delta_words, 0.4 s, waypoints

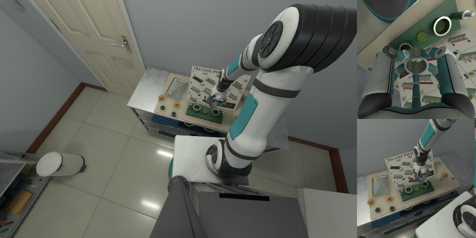R 255 722 450, 0 100 0, 23 0 97, 50, tips 0 -31 146, 29 -10 146, 20 26 147, -21 28 146, -31 -11 146. Base. Camera 919, 0 91 40, 100 0 0

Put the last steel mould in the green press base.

R left 37 down 31 near 1 ccw 3 close 15t500515493i481507491m481482488r516482490l522510489 B500500500
